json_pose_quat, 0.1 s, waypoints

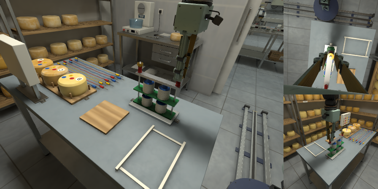R 689 187 248, 0 0 -100, 0 100 0, 33. Base. Camera 529 717 496, 45 -70 -56, -82 -57 6
{"arm": {"position": [0.689, 0.187, 0.248], "rotation": [0.001, 0.000, 1.000, 0.001], "gripper": 0.033}, "base": [0.000, 0.000, 0.000]}

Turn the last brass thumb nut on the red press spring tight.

{"arm": {"position": [0.689, 0.187, 0.249], "rotation": [0.001, 0.007, 1.000, 0.001], "gripper": 0.022}}
